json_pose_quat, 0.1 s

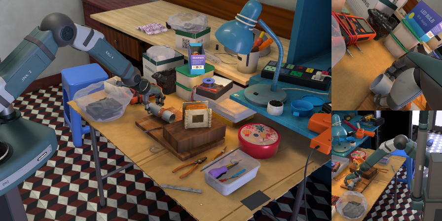R 215 660 710, 3 7 -100, 23 97 7, 38, tips 15 21 124, 21 73 125, 4 73 125. Camera 887 -460 1474, -41 75 -51, 88 48 -1
{"arm": {"position": [0.215, 0.660, 0.710], "rotation": [0.011, 0.117, 0.992, 0.035], "gripper": 0.038, "thumb": [0.015, 0.021, 0.124], "index": [0.021, 0.073, 0.125], "middle": [0.004, 0.073, 0.125]}}

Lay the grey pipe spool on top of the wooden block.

{"arm": {"position": [0.218, 0.650, 0.746], "rotation": [0.001, 0.139, 0.989, 0.042], "gripper": 0.023, "thumb": [0.017, 0.046, 0.117], "index": [0.020, 0.056, 0.121], "middle": [0.004, 0.064, 0.122]}}
